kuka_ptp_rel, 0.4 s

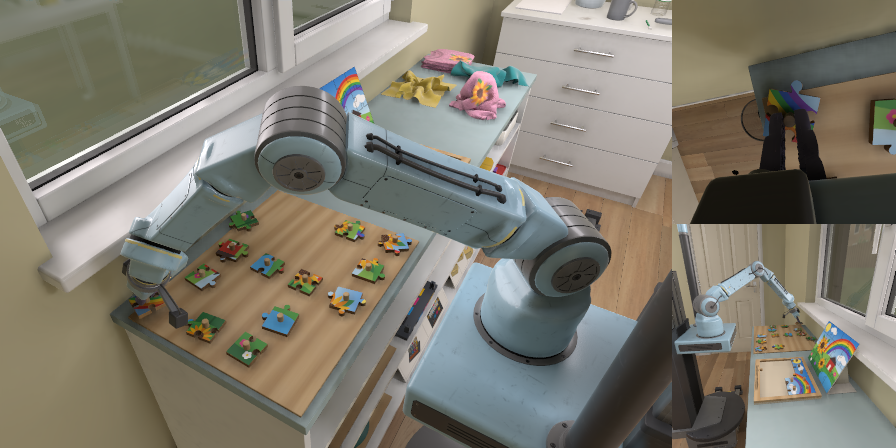R joints -38 57 -17 84 -4 19 26, 675 281 850, 47 0 -88, 1 -100 0, 10. Torso joints 530. Base. Camera 72 604 1504, 40 -67 -63, -86 -51 0

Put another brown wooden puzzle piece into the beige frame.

PTP_REL {A1 -0.14, A2 -6.42, A3 -2.94, A4 10.92, A5 1.69, A6 -3.99, A7 2.58}
GRIP(7.3)
